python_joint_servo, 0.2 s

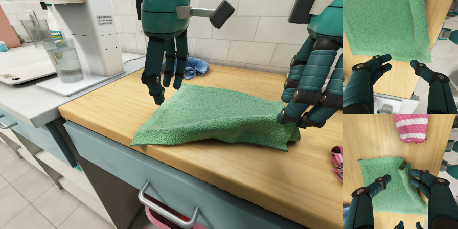R joints 96 42 -82 104 88 -80 -98, 429 -45 950, 9 0 -100, -100 -1 -9, 41, tips 0 -30 145, 12 28 147, -12 28 147. L joints 102 58 -94 116 -89 74 -98, 407 151 948, 8 8 -99, -99 -6 -9, 40, tips 0 29 146, 12 -28 146, -12 -28 147. Torso joints 486. Base. Head 25 35. Camera 188 37 1060, 74 35 -57, 42 -91 0
right.servo_j([1.675, 0.739, -1.427, 1.821, 1.541, -1.400, -1.714])
right.gripper.move(0.041)
right.move_thumb(0.000, -0.030, 0.145)
right.move_index(0.012, 0.028, 0.147)
right.move_middle(-0.012, 0.028, 0.147)
left.servo_j([1.783, 1.016, -1.648, 2.032, -1.547, 1.291, -1.709])
left.gripper.move(0.040)
left.move_thumb(0.000, 0.029, 0.146)
left.move_index(0.012, -0.028, 0.146)
left.move_middle(-0.012, -0.028, 0.147)
torso.move(0.486)
base.move(0.000, 0.000, 0.000)
head.move(0.437, 0.609)

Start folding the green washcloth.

right.servo_j([1.663, 0.716, -1.417, 1.725, 1.598, -1.418, -1.783])
right.move_thumb(0.000, -0.029, 0.145)
left.servo_j([1.753, 0.994, -1.625, 1.893, -1.472, 1.289, -1.872])
left.gripper.move(0.041)
left.move_thumb(0.000, 0.030, 0.145)
